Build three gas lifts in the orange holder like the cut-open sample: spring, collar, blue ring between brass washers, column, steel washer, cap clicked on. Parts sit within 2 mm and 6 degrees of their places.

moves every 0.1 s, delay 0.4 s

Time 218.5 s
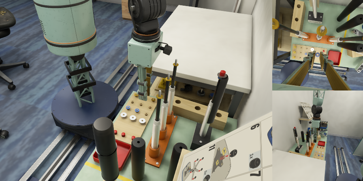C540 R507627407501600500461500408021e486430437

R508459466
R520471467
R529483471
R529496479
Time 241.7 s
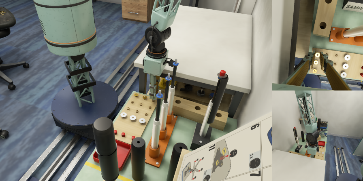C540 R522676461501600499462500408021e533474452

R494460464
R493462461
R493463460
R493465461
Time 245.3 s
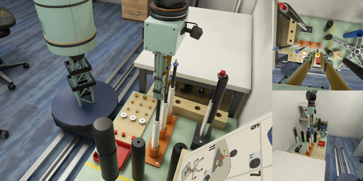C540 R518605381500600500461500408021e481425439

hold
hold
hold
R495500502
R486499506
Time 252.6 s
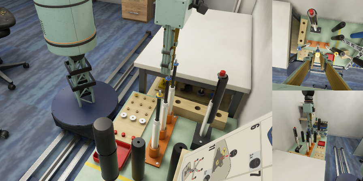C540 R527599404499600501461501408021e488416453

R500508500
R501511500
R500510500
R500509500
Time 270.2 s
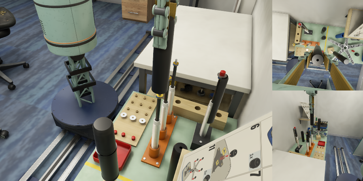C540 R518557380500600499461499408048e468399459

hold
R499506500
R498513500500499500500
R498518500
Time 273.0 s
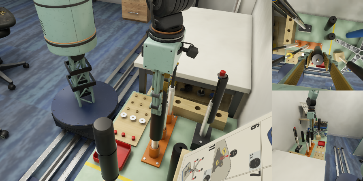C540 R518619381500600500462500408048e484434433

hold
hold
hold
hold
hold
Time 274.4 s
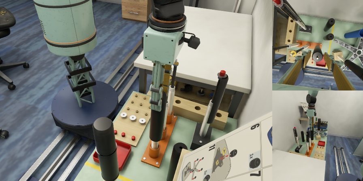C540 R518607381500600499462500408064e481426438

R520509466
R521525465
R520536467
R519541470
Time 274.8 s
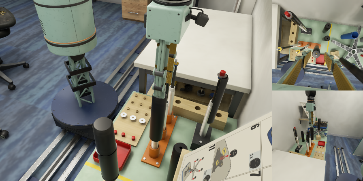C540 R522595375500600500462500408064e479422440

R516544473
R515547476
R511546481
R508543487
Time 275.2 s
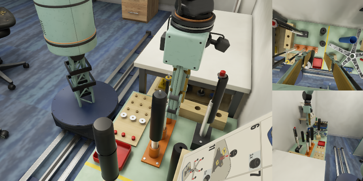C540 R530608362499600502462501408064e486439430

R505534492
R502523496
R500511499
hold
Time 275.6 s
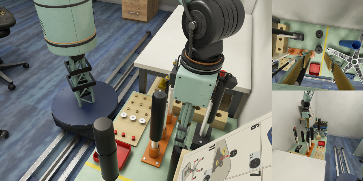C540 R535626354499600502462501408064e491458422

hold
hold
R500509501
R499518502
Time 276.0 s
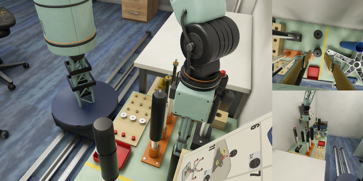C540 R535632353500600500462500408064e492462421

R499528501
R499531500
R500530500
R500525500
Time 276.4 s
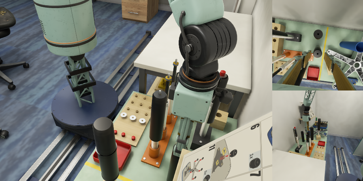C540 R535636353500600500462500408064e492464420

R500518500
R500514500
R500508500
hold
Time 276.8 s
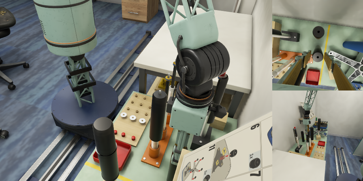C540 R535648353500600501462500408064e494473417

hold
hold
R500500500500500500460
R500500500500500500460
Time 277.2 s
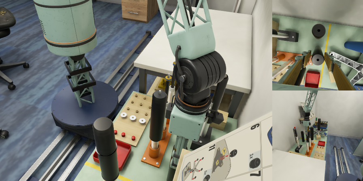C540 R535652353500600500462500408064e494476416

R500500500500500500460
R500500500500500500460
R500500500500500500460
R500500500500500500490
R500496500500500500490
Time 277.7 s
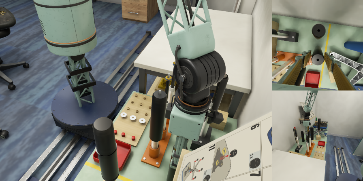C540 R535652353500600500462500408054e494476416

R500487500500500500490
R500474500
R500462500
R500452500
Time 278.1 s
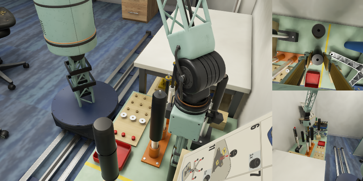C540 R535652353500600500462500408047e494476416

R500446500
R500443500
R500444500
R500444500
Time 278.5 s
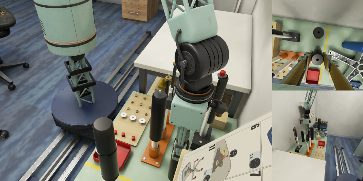C540 R535638353501600499462500408047e492464420

R500443499
R500443501
R500444505
R499445510
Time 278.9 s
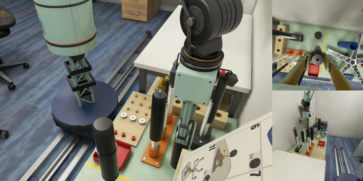C540 R535611353501600500462500408047e488448426

R498446514
R497448519
R497449524
R497452529
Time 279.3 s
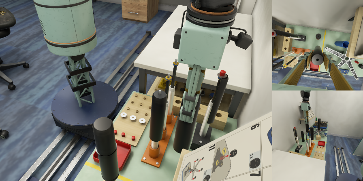C540 R534588356501600499462500408047e484433434

R497454532
R496458536
R494464541
R494476546
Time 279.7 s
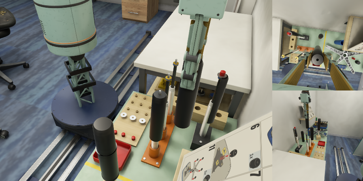C540 R533570365501600499462499408047e479416445

R494491549
R494501548
R494504544
R495502535
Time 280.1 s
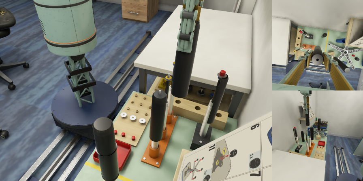C540 R531555384501600498462499408047e474401460

R496502525
R498501514
R500500506
hold
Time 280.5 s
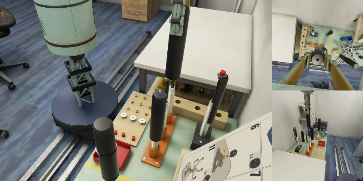C540 R528557400501600498462499408047e472394470

hold
R500506500
R500513500
R500518500
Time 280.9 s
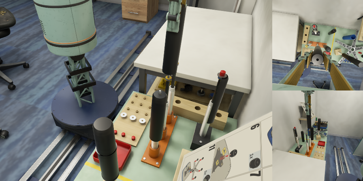C540 R528557404500600500462500408047e472393471

R500518501
R500518500
R500520500
R500527500
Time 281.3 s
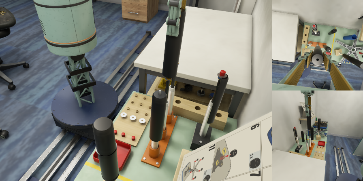C540 R528563404500600500462500408047e474396469

R500536500
R500545500
R499546501
R499540501
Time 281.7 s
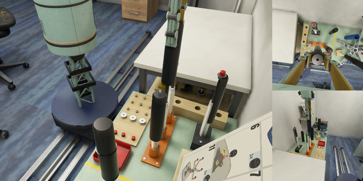C540 R528572404500600500462500408047e478400465

R500532500
R500527500
R500525500
R499526501
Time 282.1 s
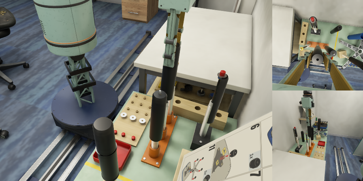C540 R528593404500600500462500408047e484410456

R500528500
R500528500
R500526500
R500519500
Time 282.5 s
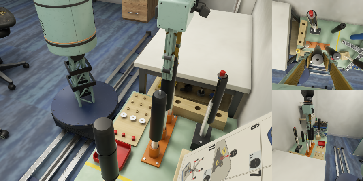C540 R528603404500600500462500408047e489418451

R500514500
R499511500
R500510500
R500505500
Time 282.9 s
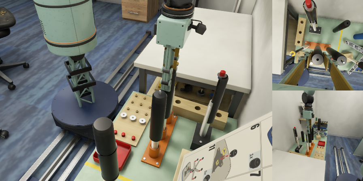C540 R528615403500600500462500408047e493426446

hold
hold
R500499501500500500517
R500500500
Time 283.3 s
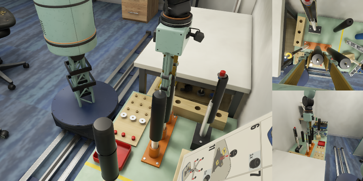C540 R528619403500600500462500408047e494429444

R500500500
hold
hold
R500494500
R500485500
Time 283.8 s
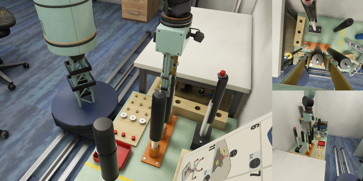C540 R528619403500600500462500408061e494429444

R500471500
R500460500
R500458500
R501463498
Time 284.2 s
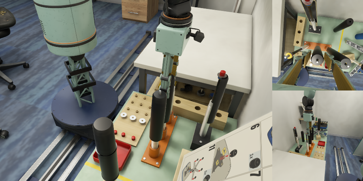C540 R528616404500600500462500408064e493427446

R506474488
R513483475
R520493463
R524501455
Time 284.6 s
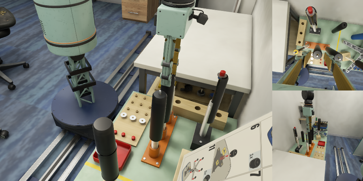C540 R528601404501600499462500408064e487416453

R525508452
R525516453
R524522455
R523527456
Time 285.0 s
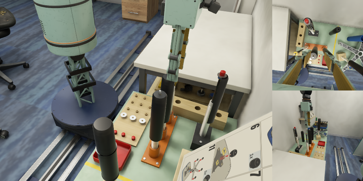C540 R534595392500600501462500408064e488420448

R522530458
R521533459
R521534460
R521536461
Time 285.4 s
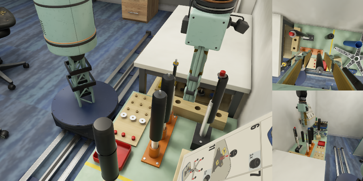C540 R545603371499600502462502408064e494438437

R518539467
R514541474
R509537482
R505529491
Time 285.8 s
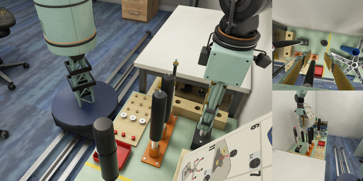C540 R554616354499600502462502408064e500460427

R501516497
R500507499
hold
hold
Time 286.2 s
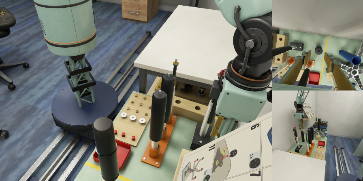C540 R558630346499600502462502408064e503477422

R500502500
R500509500
R500518500
R500527500
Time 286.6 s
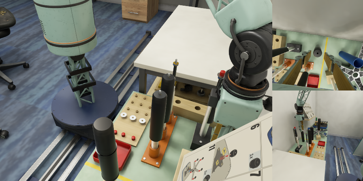C540 R559632346500600500462500408064e503477422

R500531499
R500530499
R500525500
R500518500
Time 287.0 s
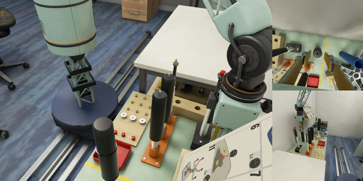C540 R558637346500600500462500408064e503482421

R500514500
R500508500
hold
hold
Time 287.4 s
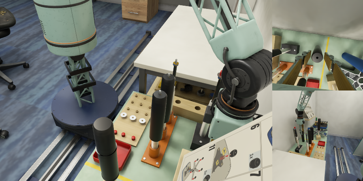C540 R558649346500600501462501408064e505490419

hold
R500500500500500500460
R500500500500500500460
R500500500500500500460
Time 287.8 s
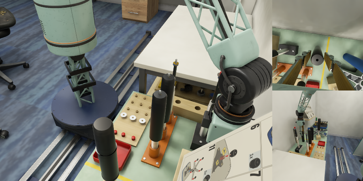C540 R559652346500600500462500408064e505492419

R500500500500500500460
R500500500500500500460
R500500500500500500490
R500498500500500500490
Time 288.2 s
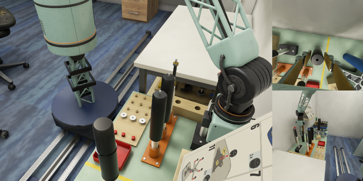C540 R559652346500600500462500408050e505492419

R500491500500500500490
R500481500
R499468501
R499457503
R498449509
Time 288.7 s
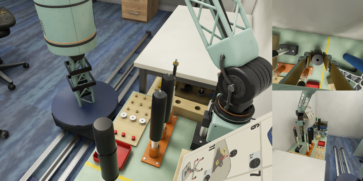C540 R558652346500600500462500408047e505491419

R497447515
R495449521
R493451526
R493452530
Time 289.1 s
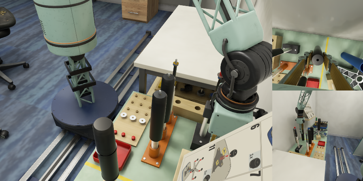C540 R558638347501600499462500408047e503476422

R493453532
R492453532
R492454531
R492454531
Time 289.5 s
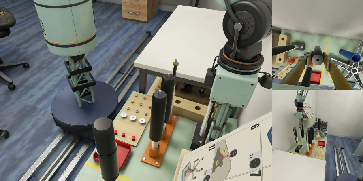C540 R555615358501600498462499408047e500454430

R493454532
R493454532
R493454532
R492454532
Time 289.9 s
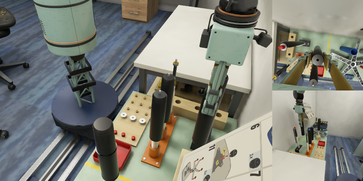C540 R552596371501600499462499408047e495434441

R492454532
R492455532
R492456534
R491461538
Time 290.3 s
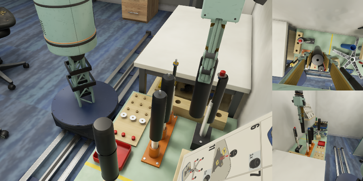C540 R549580383501600499462499408047e490416454

R490470542
R489484546
R489496547
R489503544
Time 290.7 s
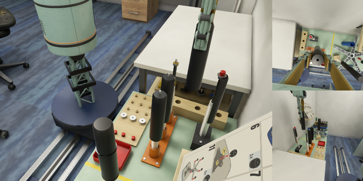C540 R545561397501600499462499408047e482401468

R490503539
R492502529
R495501520
R499500509
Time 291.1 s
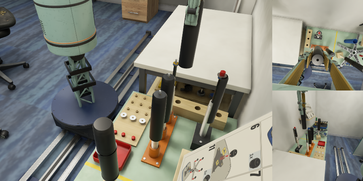C540 R541556416501600498462499408047e478391480

hold
hold
hold
R499506500
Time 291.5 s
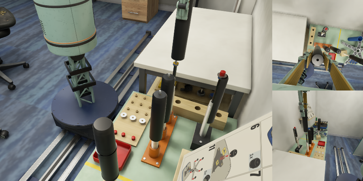C540 R538558427500600499462500408047e477389484

R499513500
R500518500
R500517500
R500518500
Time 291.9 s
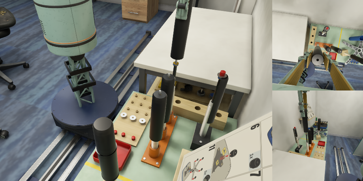C540 R538558427500600500462500408047e478389484

R500520500
R500528501
R500537500
R500544500
